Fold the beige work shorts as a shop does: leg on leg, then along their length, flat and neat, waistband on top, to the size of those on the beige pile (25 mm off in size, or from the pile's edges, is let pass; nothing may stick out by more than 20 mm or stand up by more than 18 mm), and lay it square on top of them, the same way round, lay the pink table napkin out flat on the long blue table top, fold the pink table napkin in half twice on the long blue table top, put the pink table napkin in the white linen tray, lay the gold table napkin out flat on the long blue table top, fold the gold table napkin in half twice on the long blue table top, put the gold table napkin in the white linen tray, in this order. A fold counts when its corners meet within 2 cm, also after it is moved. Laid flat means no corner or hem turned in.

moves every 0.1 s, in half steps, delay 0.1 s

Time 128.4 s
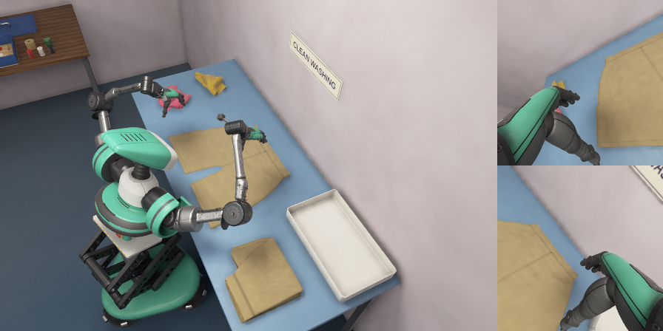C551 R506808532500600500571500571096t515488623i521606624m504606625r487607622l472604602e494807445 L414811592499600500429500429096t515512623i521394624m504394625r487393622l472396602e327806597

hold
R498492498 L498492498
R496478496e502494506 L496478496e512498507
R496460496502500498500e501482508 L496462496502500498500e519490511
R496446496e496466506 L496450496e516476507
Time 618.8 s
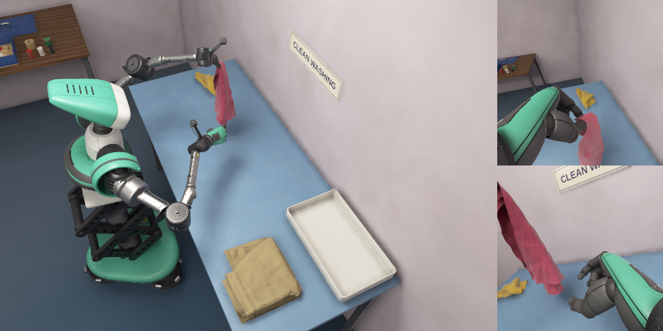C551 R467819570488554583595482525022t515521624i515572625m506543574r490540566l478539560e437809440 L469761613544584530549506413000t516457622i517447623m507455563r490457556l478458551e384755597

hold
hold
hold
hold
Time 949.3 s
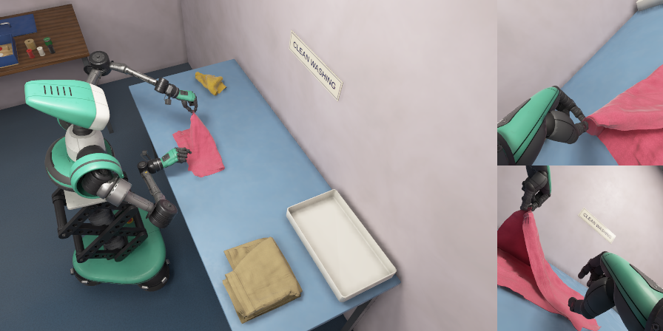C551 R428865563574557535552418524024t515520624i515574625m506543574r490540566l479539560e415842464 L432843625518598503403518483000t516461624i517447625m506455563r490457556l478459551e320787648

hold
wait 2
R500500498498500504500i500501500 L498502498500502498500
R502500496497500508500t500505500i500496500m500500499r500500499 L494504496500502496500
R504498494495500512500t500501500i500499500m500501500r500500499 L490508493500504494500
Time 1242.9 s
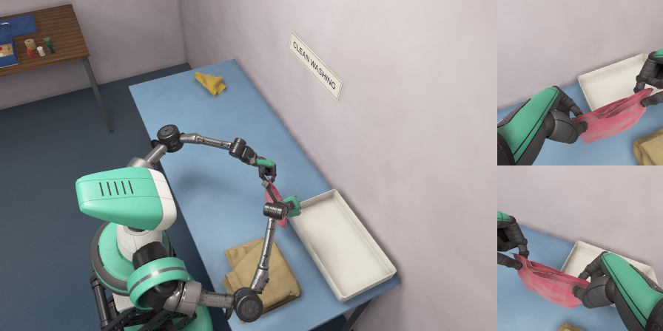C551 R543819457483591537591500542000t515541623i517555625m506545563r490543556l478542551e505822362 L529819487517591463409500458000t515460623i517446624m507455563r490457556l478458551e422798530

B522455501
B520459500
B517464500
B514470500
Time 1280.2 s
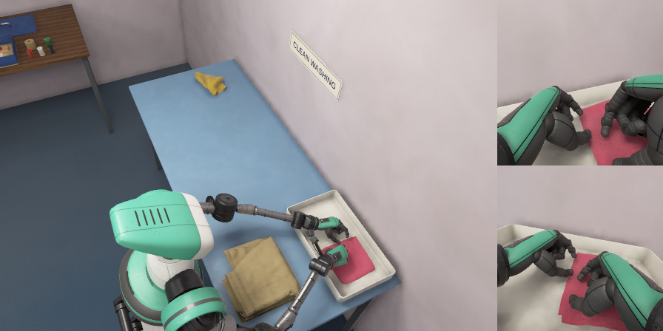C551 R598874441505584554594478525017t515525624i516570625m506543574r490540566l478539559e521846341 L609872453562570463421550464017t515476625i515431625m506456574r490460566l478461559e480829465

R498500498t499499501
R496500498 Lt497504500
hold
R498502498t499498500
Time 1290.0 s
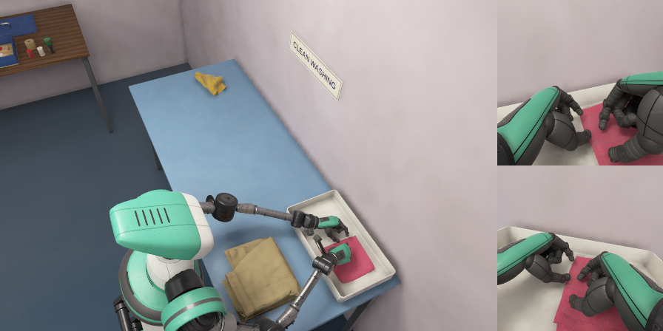C551 R602874443506583555594477525017t515525624i516570625m506543574r490540566l478539559e522844345 L609872455562570463422550464018t515477625i515431625m506456574r490460566l478461559e480828465

L500506502
hold
Rt499499501 Lt496508500
R500502500 Lt496507500
R498502500
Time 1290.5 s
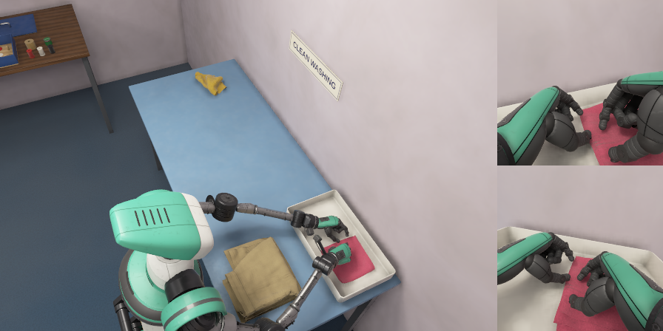C551 R602874443506583555594477525017t515525624i516570625m506543574r490540566l478539559e522844345 L609872455562570463422550464018t515477624i515431625m506456574r490460566l478461559e480828465

R498502498
R496502498 Lt497506501
R496500498
R496500498t498497500 Lt497505501
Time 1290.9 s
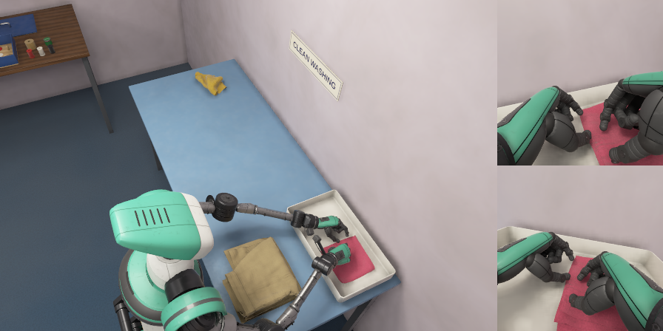C551 R601874442506583555594477525016t515526625i516570625m506543574r490540566l478539559e522845344 L609872455562570463421550464018t515477624i515431625m506456574r490460566l478461559e480828465

hold
R498502498
R496502498 Lt496505500
R496500498t499497499
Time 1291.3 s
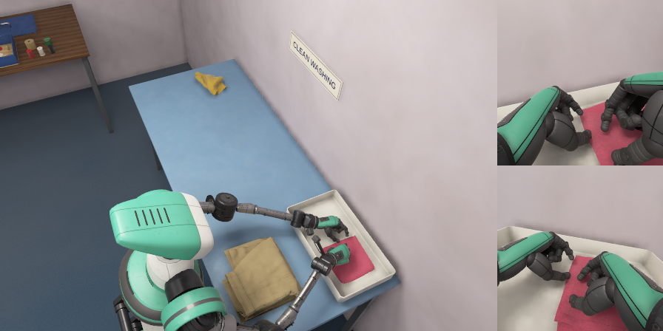C551 R601873442506583555594477525017t515525625i516570625m506543574r490540566l478539559e521845344 L609872455562570463421550464018t515477625i515431625m506456574r490460566l478461559e480828465

Lt496504500
hold
R500500500
hold
Rt500499501 Lt496503500
Rt500500501
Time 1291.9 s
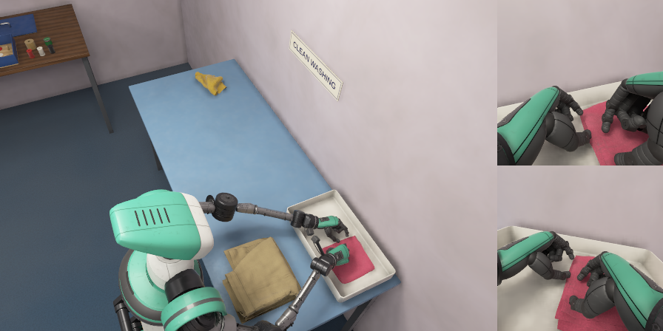C551 R600873442506583555594477525019t514523624i516570625m506543574r490540566l478539559e521845343 L609872455561570463421550464018t515476624i515431625m506456574r490460566l478461559e480828465

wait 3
R500502500
R498502500t501500500 Lt497503500
Rt501501500
R498502500 Lt497502501
R498500498
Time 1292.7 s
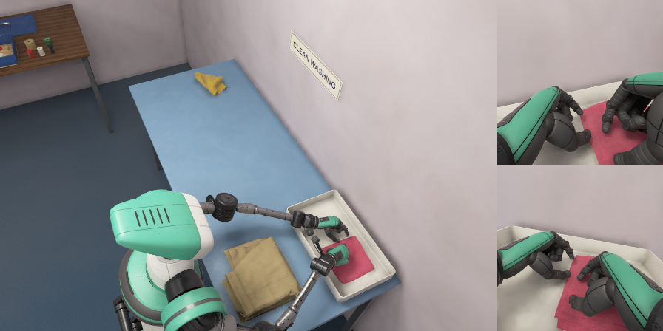C551 R600873441506583555594477525018t515524624i516570625m506543574r490540566l478539559e521845343 L609872455561570463421550464017t515476624i515431625m506456574r490460566l478461559e480829465

R496500498 L500506500t496502501
hold
R498502500
R498502498 L502504502
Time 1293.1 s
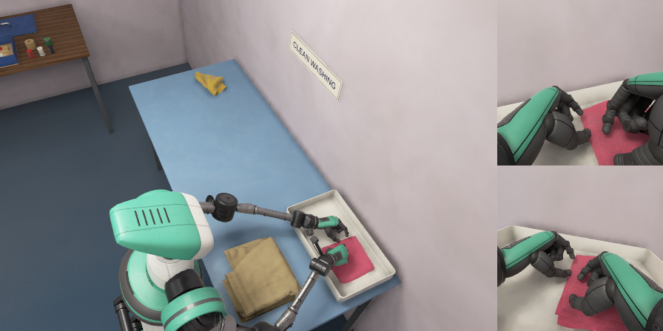C551 R599873441506583555594477525017t515525624i516570625m506543574r490540566l478539559e521846342 L609872455561570463421550464015t515474625i515431625m506456574r490460566l478461559e480829465

R498502498 Lt497505500
hold
Rt499499500 L500506502
Rt499498500
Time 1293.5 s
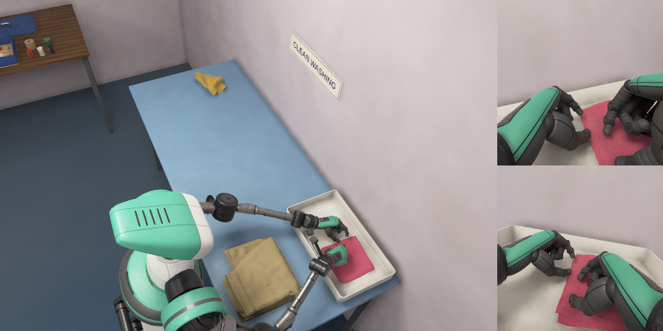C551 R599874441506583555594477525017t516525624i516570625m506543574r490540566l478539559e520846342 L609872455561570463421550464016t515475624i515431625m506456574r490460566l478461559e480828464

hold
L500504502
Lt496505500
hold
Rt498498500 Lt496506500
R500498500
R500496500 L500500502
R500492500 L498496502t496505501
R500490500 L498492502
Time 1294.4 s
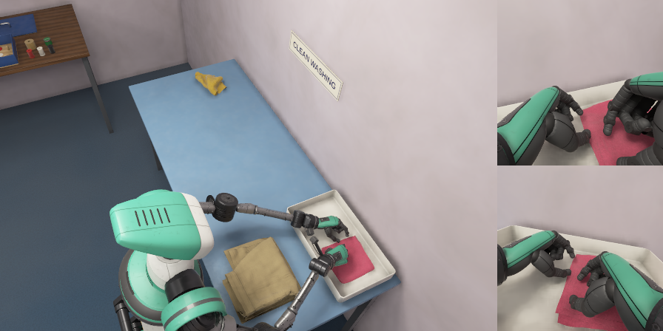C551 R599873441506583555594477525018t514524624i516570625m506543574r490540566l478539559e521846342 L609872455561570463421550464018t514476624i515431625m506456574r490460566l478461559e480828465

R500490498t501500500 L498488500500500502500t498503501
R502492496t501501500 L496486498500502504500
R504494494 L492488499498504504500t501499500
R503494492 L488494501498506506500t503496500
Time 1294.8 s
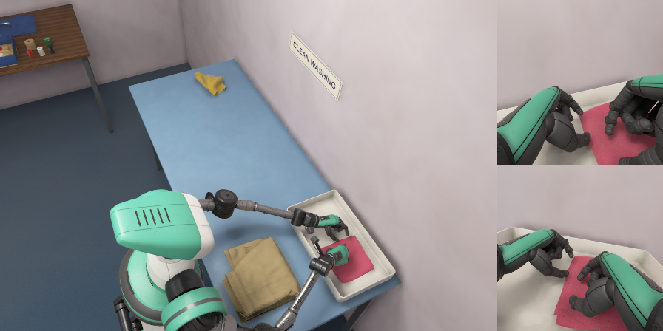C551 R599872440506583555594477525018t515524624i516570625m506543574r490540566l478539559e521846341 L609870455560571463420549464021t512480625i515431625m506456574r490460566l478461559e479827468

R503496492 L488496503498504506500
R501498492 L488496501498504504500
R501498492 L488498499498504504500
R503498492 L488496501500504504500
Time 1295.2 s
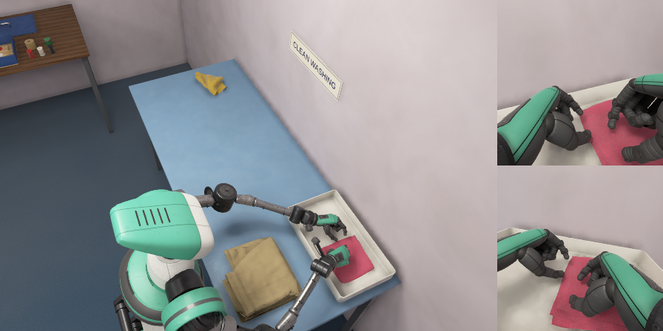C551 R600871439506583555594477525018t515524624i516570625m506543574r490540566l478539559e521845340 L606869455556573460417545466017t515476625i515431625m506456574r490460566l478461559e478824473

R503498492 L488496501500502504500
R503498492 L488498499498502504500
R504498494 L488498499498504504500
R504498494 L488496497
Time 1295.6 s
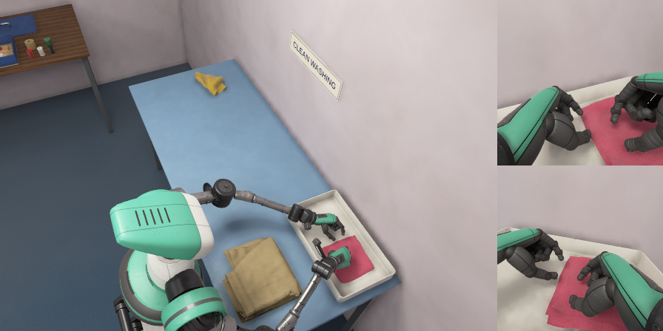C551 R600871437506583555594477525018t515524624i516570625m506543574r490540566l478539559e521845339 L604869455554574459416543467017t515476625i515431625m506456574r490460566l478461559e477821477

R502498494 L488496499500502502500
R502498494 L488498499500504502500
R502500494 L490496499498504504500
R502500494 L490498499
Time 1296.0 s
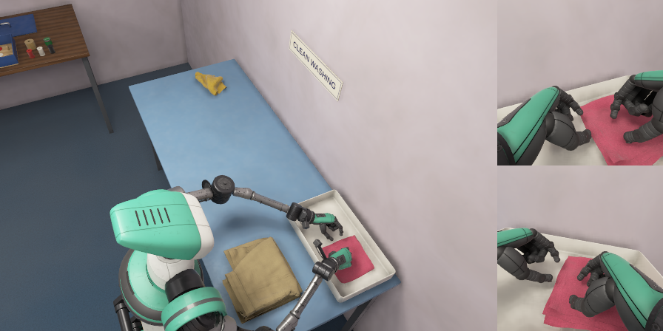C551 R601870436506583555594477525018t515524624i516570625m506543574r490540566l478539559e521845338 L601869455551575457414541469017t515476625i515431625m506456574r490460566l478461559e476819480

R502500494 L488498497498502504500
R502498496 L488500497498504504500
L490496495500504504500
R500500498 L490498495500504504500
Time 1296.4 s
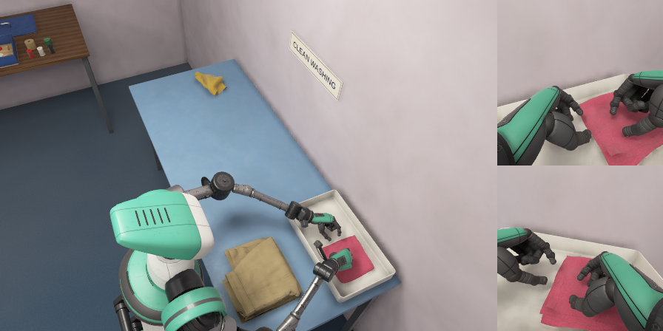C551 R602870435506583555594477525018t515524624i516570625m506543574r490540566l478539559e521845337 L599868454548576455412538471017t515476625i515431625m506456574r490460566l478461559e476816483

R500500498 L490500495500504504500
L492500493498504504500
L491500491498504504500
L491500491500504504500
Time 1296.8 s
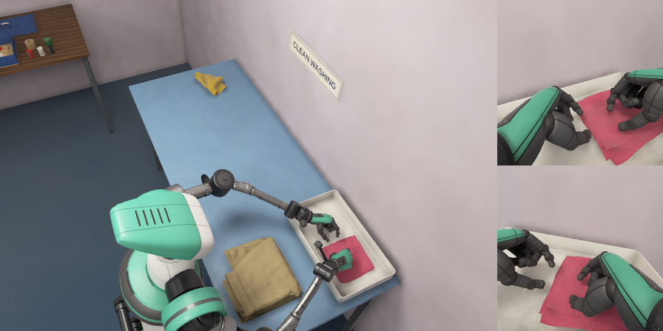C551 R602870435506583555594477525018t515524624i516570625m506543574r490540566l478539559e521845337 L597869453544577454410535473017t515476625i515431625m506456574r490460566l478461559e476812484

L491500491500504504500
R500500500 L493500490500504504500
L493500490498502504500
R502500498 L493502490498502504500
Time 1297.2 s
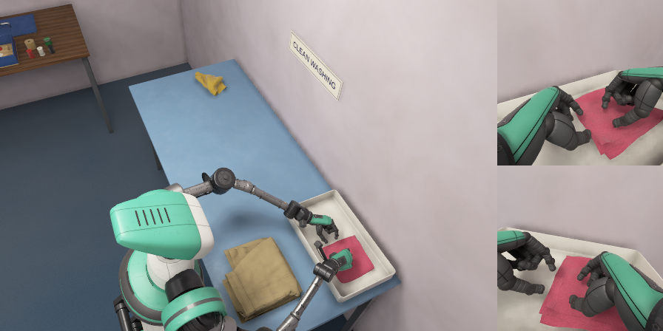C551 R602870435506583555594477525018t515524624i516570625m506543574r490540566l478539559e521845337 L595869451541578453409533475017t515476625i515431625m506456574r490460566l478461559e477809483

L493502490500504504500
L493500488500504504500
R500500500 L493500488
L495502488498502504500
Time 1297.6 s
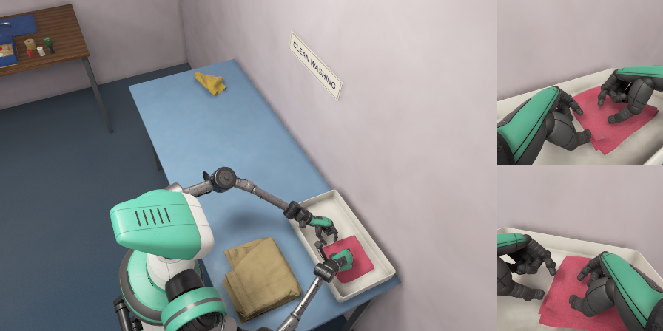C551 R602870434506583555594477525018t515524624i516570625m506543574r490540566l478539559e521845337 L594869449538579452408530477017t515476625i515431625m506456574r490460566l478461559e478806483

L495504490498504504500
L495500490500504504500
R500500500 L495502490500504504500
L497502488500504506500
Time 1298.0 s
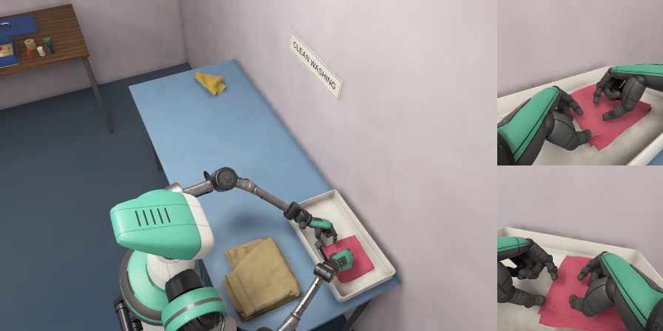C551 R602871434506583555594477525018t515524624i516570625m506543574r490540566l478539559e521845337 L593870447534580450406527479017t515476625i515431625m506456574r490460566l478461559e479803481

R500500500 L497504490500504506500
R502502500 L497502490500504504500
R500504502 L495504490
L495506492
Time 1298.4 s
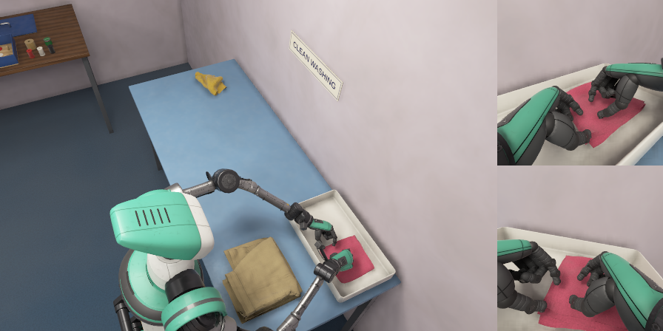C551 R602871434506583555594477525018t515524624i516570625m506543574r490540566l478539559e521845337 L592871444530581449405524481017t515476625i515431625m506456574r490460566l478461559e481799477

R498504502 L498508494
R500504502 L498506494
R500504502
L500502498
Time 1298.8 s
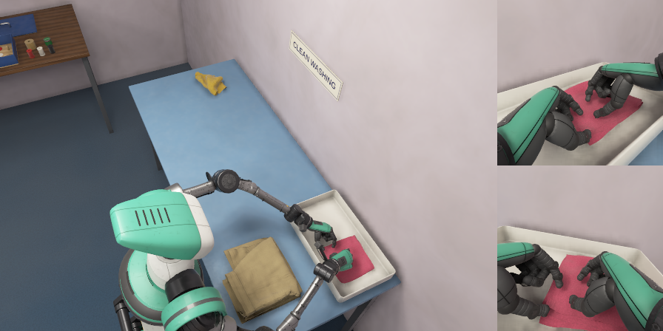C551 R602872435506583555594477525018t515524624i516570625m506543574r490540566l478539559e521845338 L591872443530581449405524481017t515476625i515431625m506456574r490460566l478461559e481801478

L500500500
hold
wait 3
R498500500 L500500498
L498498496498500500500
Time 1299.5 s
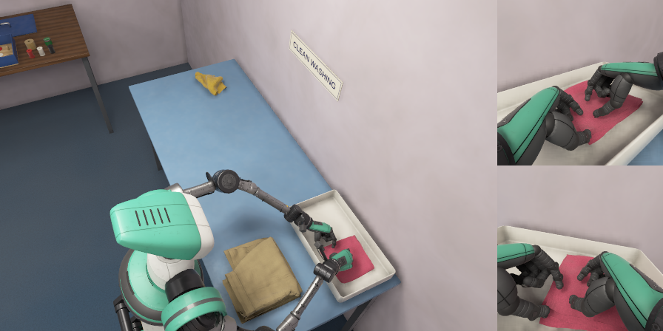C551 R602872435506583555594477525018t515524624i516570625m506543574r490540566l478539559e521845338 L591873443530581449405524481017t515476625i515431625m506456574r490460566l478461559e481801478

R498502502 L498498496
hold
L498500498
R500500500
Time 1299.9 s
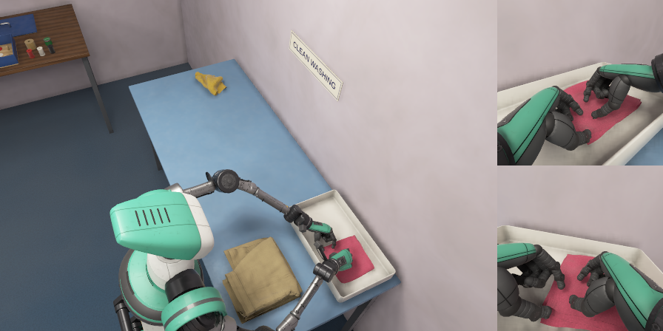C551 R602872435506583555594477525018t515524624i516570625m506543574r490540566l478539559e521845338 L591872443530580449405524481017t515476625i515431625m506456574r490460566l478461559e481801478

hold
hold
R498500500
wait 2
L500500500
L500502500
L500504498
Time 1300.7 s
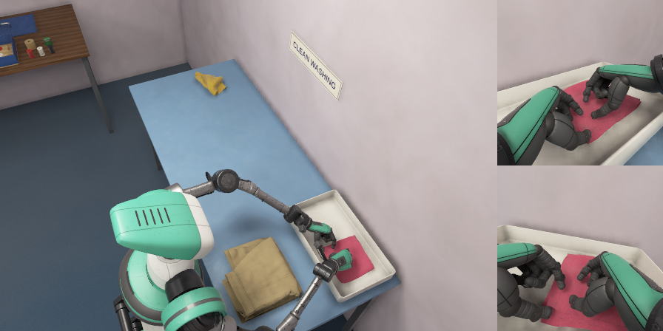C551 R602873435506583555594477525018t515524624i516570625m506543574r490540566l478539559e521845338 L591873442530580449405524481017t515476625i515431625m506456574r490460566l478461559e481801478

L500504498
L500504500
L500504500
L498504500
